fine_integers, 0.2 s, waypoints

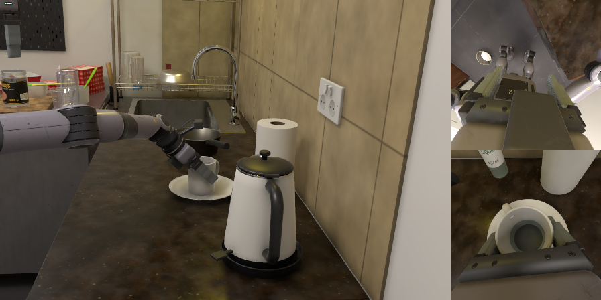R 735 -376 62, 62 -34 -71, -47 -88 2, 82. L 335 -66 404, 0 0 -100, 0 -100 0, 94. Camera -211 -1156 528, 76 57 -31, 61 -79 4
73474,-37647,6150,26519,-6445,10959,8215,33550,-6566,40392,31410,16,-5,9400

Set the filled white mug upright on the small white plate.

73380,-37680,6150,26513,-6443,10945,9400,33525,-6562,40404,31407,21,5,9400
